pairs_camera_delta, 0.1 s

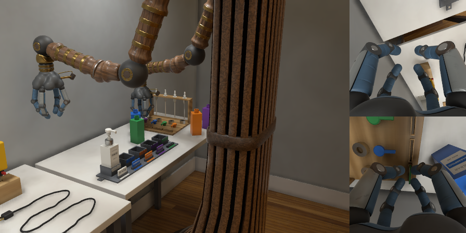R -199 -12 2065, 0 96 29, -94 10 -34, 26, tips 0 -22 179, 23 0 179, 0 23 178, -23 0 179. L -529 -17 1440, 0 95 30, 99 3 -10, 50, tips 0 35 178, 34 0 179, 0 -35 179, -35 0 179. Base. Camera 698, 0 -95 -30

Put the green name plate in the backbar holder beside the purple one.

R: position x=-25 y=+10 z=+7 rotation rx=+0.3 ry=+2.1 rz=+1.0 grip=+1 thumb thumb_x=+0 thumb_y=+0 thumb_z=+0 index index_x=+0 index_y=+0 index_z=+0 middle middle_x=+0 middle_y=+0 middle_z=+0 ring ring_x=-1 ring_y=-1 ring_z=+0 | L: position x=+0 y=+0 z=+0 grip=+1 thumb thumb_x=+0 thumb_y=+0 thumb_z=+0 index index_x=+0 index_y=+0 index_z=+0 middle middle_x=+0 middle_y=+0 middle_z=+0 ring ring_x=+0 ring_y=+0 ring_z=+0 | base forward=+0 left=+0 turn_left=+0.0
